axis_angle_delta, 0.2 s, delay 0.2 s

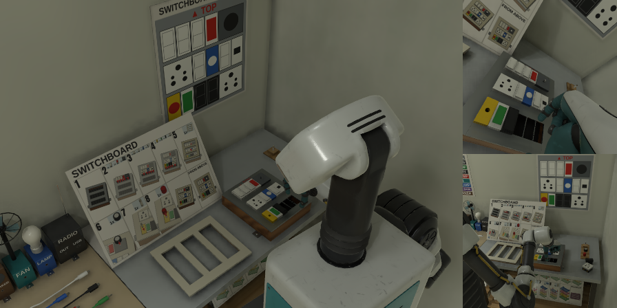R 436 -364 92, 0 0 -100, 100 -9 0, 34, tips 15 13 124, 16 80 126, 7 43 74, -10 40 66, -21 39 59. Base. Camera -253 372 1051, 63 -46 -63, -59 -81 0

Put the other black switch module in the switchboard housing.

position: 5.4 -9.2 0.0; rotation: -0.02 0.00 -1.00 30.9; gripper: 3.4; thumb: 0.0 0.0 0.0; index: -0.1 0.2 0.0; middle: 0.0 0.0 0.0; ring: 0.0 0.0 -0.1; little: 0.0 0.0 -0.1
base: 0.0 0.0 0.0
